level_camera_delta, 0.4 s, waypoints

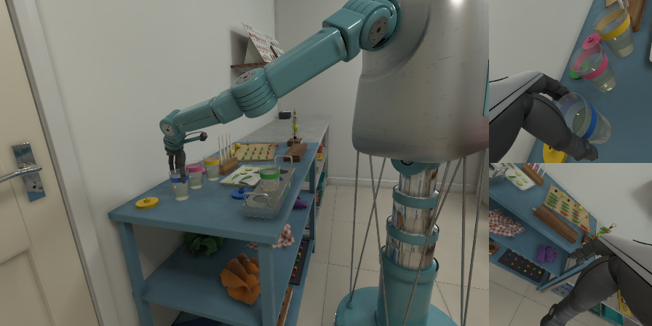R 650 126 1235, 0 100 0, -86 0 51, 96, tips 15 -12 123, 21 106 124, 4 106 125. L -252 287 883, -1 100 0, 47 0 -88, 84, tips 16 3 125, 21 -96 126, 4 -96 125. Base. Camera 378, -2 28 96, 100 7 0

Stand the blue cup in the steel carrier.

R500500500t500500500 L500500500500500500490t499496499i500506499m500509500 B500500500
